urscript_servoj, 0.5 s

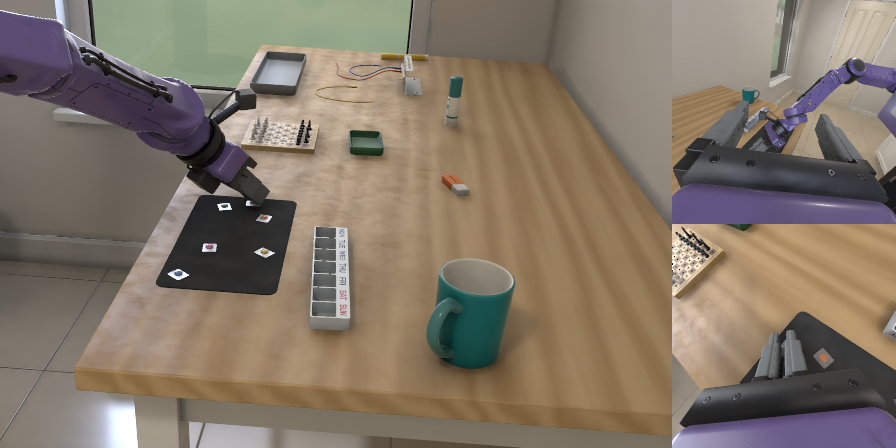R joints 97 -16 48 55 81 26 43, 627 193 22, 53 45 -72, 64 -77 0, 10. L joints 156 75 15 91 36 -82 103, 516 326 301, 27 -96 -7, -96 -26 -2, 94. Torso joints 672. Camera 641 -847 499, 9 89 -45, 100 -8 6
servoj([1.7001, -0.2801, 0.8428, 0.9660, 1.4112, 0.4480, 0.7442]) # right
rq_move(227) # right
servoj([2.7214, 1.3163, 0.2540, 1.5920, 0.6348, -1.4325, 1.7945]) # left
rq_move(0) # left
set_torso([0.672])

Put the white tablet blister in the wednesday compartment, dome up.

servoj([1.7615, -0.2105, 0.8554, 1.0574, 1.4144, 0.4459, 0.7433]) # right
rq_move(233) # right
servoj([2.7239, 1.3168, 0.2531, 1.5939, 0.6330, -1.4306, 1.7949]) # left
